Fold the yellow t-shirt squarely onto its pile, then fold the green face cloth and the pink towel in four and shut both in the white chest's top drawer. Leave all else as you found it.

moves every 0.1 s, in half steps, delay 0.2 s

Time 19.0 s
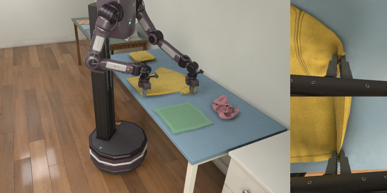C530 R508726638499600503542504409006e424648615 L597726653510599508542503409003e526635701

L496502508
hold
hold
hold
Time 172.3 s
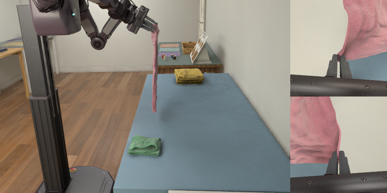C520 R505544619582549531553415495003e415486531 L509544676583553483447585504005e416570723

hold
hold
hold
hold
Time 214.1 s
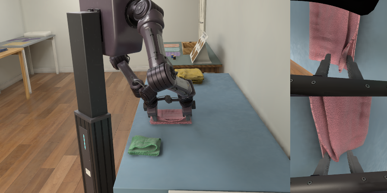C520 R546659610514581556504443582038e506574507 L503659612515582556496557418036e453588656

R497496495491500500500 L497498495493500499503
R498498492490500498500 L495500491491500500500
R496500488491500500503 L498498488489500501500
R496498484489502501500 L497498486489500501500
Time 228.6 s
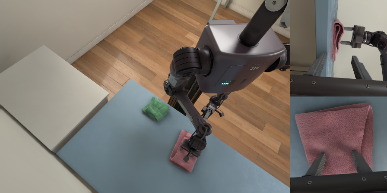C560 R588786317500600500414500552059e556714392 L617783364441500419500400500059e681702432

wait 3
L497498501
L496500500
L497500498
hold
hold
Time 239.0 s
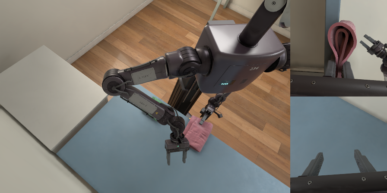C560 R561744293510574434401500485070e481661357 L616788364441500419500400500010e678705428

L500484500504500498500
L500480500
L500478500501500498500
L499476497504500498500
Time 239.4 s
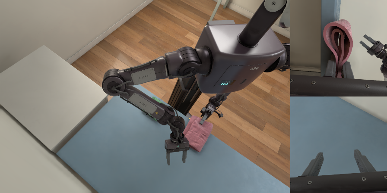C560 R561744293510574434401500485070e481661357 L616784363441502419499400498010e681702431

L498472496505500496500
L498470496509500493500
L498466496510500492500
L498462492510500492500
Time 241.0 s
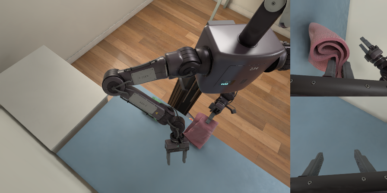C560 R561744293510574434401500485070e481661357 L612750351442537427477407471010e697681445

L504456474513504489500
L505462473513504489500
L508468475511506490500
L510472476511508490500
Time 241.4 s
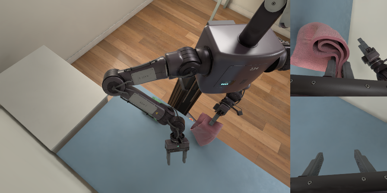C560 R561744293510574434401500485070e481661357 L613740344443549434468413463010e700680444

L515478474507510492500
L515482474505514496500
L517486475503518495500
L519486472503520495500
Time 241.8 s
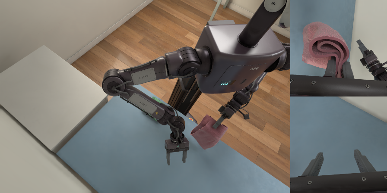C560 R561744293510574434401500485070e481661357 L615735339441554440462416462010e705683437

L519486472503518495500
L522486471503518495500
L523486469503520495500
L524488470501520494500
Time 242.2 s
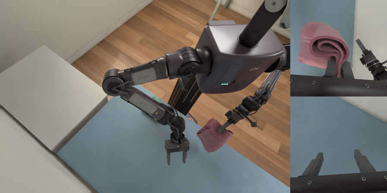C560 R561744293510574434401500485070e481661357 L620732331434557451453418467010e714685425

L527488467501518494500
L528488465502518497500
L529490463502518497500
L530492464501518494500
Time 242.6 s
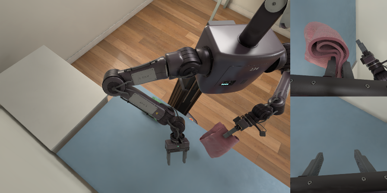C560 R561744293510574434401500485070e481661357 L625730324430560460447420472010e719687411

L531490463501518494500
L532490461501520494500
L533492459501520494500
L534494458501518494500
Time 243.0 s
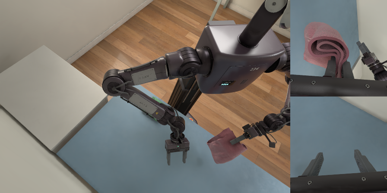C560 R561744293510574434401500485070e481661357 L633728314428563473440423479010e722688398

L536494459500518496500
L536494459500518496500
L537498457501518494500e507478430
L537498457501518494500e513464431
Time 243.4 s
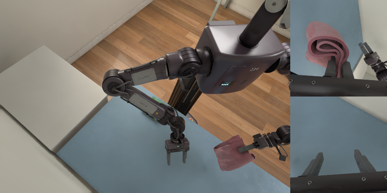C560 R561744293510574434401500485070e481661357 L641727304427566483436425486010e722688384

L525498473e508476458
L509498493
L500498504498502499500
hold
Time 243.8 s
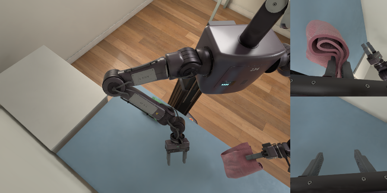C560 R561744293510574434401500485070e481661357 L646727298427567488434426489010e724684375

hold
hold
hold
hold
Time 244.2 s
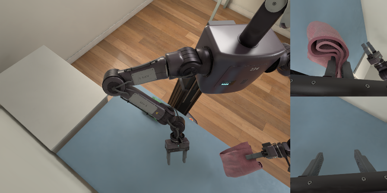C560 R561744293510574434401500485070e481661357 L645727299427567488434426490010e724684375

L501498503
hold
hold
hold
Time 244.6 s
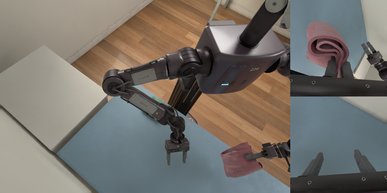C560 R561744293510574434401500485070e481661357 L645727299427567488434426490010e724684375

hold
hold
hold
hold
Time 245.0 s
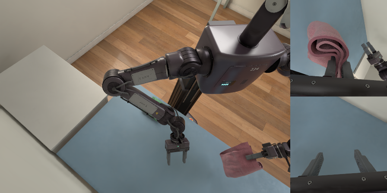C560 R561744293510574434401500485070e481661357 L645727299427567488434426489010e724684375

hold
hold
hold
hold
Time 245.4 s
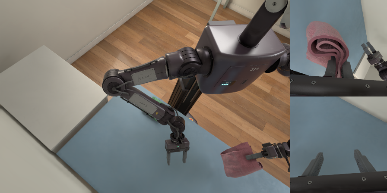C560 R561744293510574434401500485070e481661357 L645727299427567488434426489010e724684375

hold
hold
hold
hold
hold
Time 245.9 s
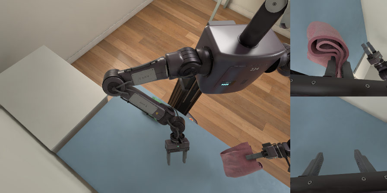C560 R561744293510574434401500485070e481661357 L645727299427567488434426489010e724684375

hold
B495500495
B485501485
B473502473
B461503462
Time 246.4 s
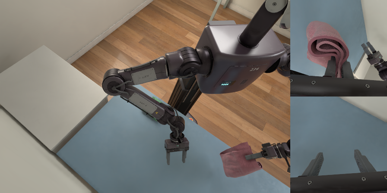C560 R559745296509575434401500487070e480661363 L643727299426567490434426490010e723683376

B451504453
B444504446
B440505441
B438506438
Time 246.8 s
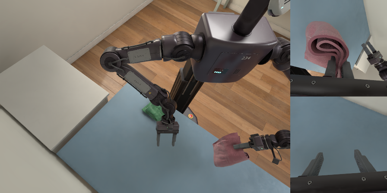C560 R543744325499574433400500500070e475661401 L628727317426567500433426500010e718683380

B438506438
B441506441
B446505446
B453504453
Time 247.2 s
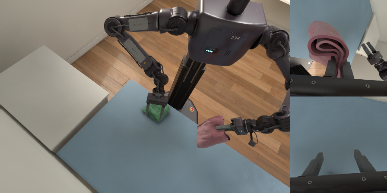C560 R529744370486574435402500521070e477661453 L609727345428567516434426514010e711684386

B462503462
B472502473
B484501484
L502500497499502502500
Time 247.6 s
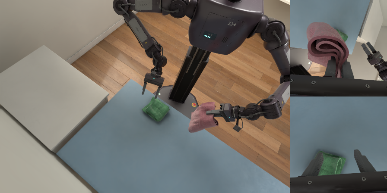C560 R525744393479574436405500531070e483661485 L603727359430567523436426521010e707684391

B500496499
B500489498
B497483495
B495477493
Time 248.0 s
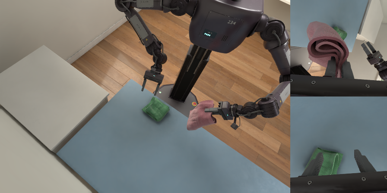C560 R524744394478575437405499532070e482661489 L601727359429567524437425521010e705684392

B494472492
B493467491
B492462489
B492457487
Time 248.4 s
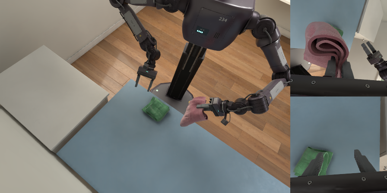C560 R509744406476574437406500535070e472661499 L585727369430567526437426524010e693683396

B491453486
B490449485
B489445484
B489442483
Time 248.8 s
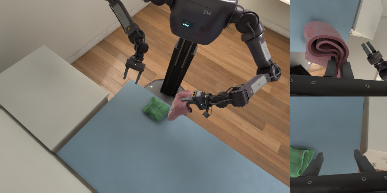C560 R490744418474574438408500539070e455661515 L565727379431567529438426526010e671683403

B488440483
B487438482
B487437481
B487436481
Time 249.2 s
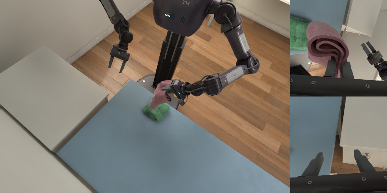C560 R460744442470574440410500544070e435661537 L533727398433567533440426530010e644683414

B487435481
B487435481
B487436481
B488438482
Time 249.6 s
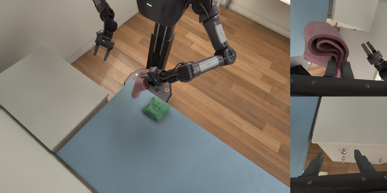C560 R437744463467574442413500549070e414661563 L507727415435567536442426533010e616683427

B488439482
B488442483
B489445484
B490448485
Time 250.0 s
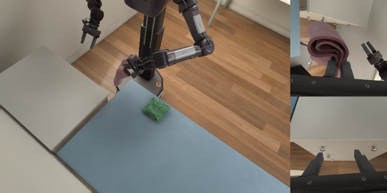C560 R413744487464574444416500554070e395661588 L480727435437567540443426536010e589683441

B491451486
L503500499 B492456487
B492461488
B493465490
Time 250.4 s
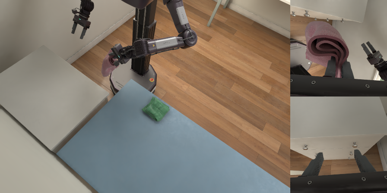C560 R392744509461574445418500558070e381661608 L457727454439567543445426539010e569684453

B494470492
B496476493
B497482494
B498488496
